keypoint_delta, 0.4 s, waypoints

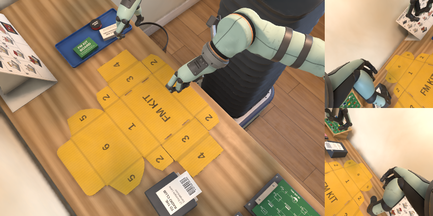R -97 664 513, -3 99 -9, -63 -9 -77, 29, tips 13 11 91, 13 68 91, 5 37 62. L 46 665 346, -10 99 -2, 85 9 51, 29, tips 13 -11 91, 13 -68 91, 5 -37 62. Base. Camera 979, -1 92 40, 100 1 0

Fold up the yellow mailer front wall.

R500598499504501504498500497t500500500i500500500m500500501 L500599499504500502496500498t500500500i500500500m500500501
